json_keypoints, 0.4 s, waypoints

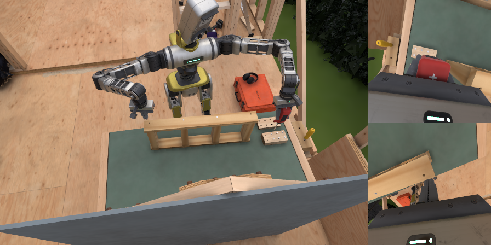R 360 -334 300, 0 0 -100, -34 -94 0, 0. L 546 353 261, 37 -5 -93, -15 -99 -1, 42. Base. Camera 1061 -282 1317, -51 11 -85, 27 96 -4
{"right": {"points": [359.9, -333.5, 419.8, 363.2, -324.3, 299.7, 356.5, -343.1, 299.8]}, "left": {"points": [501.4, 359.1, 372.6, 541.2, 322.5, 261.1, 550.4, 383.6, 261.4]}, "base": [0.0, 0.0, 0.000]}

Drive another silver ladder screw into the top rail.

{"right": {"points": [359.6, -334.0, 419.5, 363.8, -322.4, 299.4, 355.3, -345.9, 299.5]}, "left": {"points": [501.4, 359.3, 351.8, 542.6, 333.5, 240.3, 548.5, 372.9, 240.4]}}
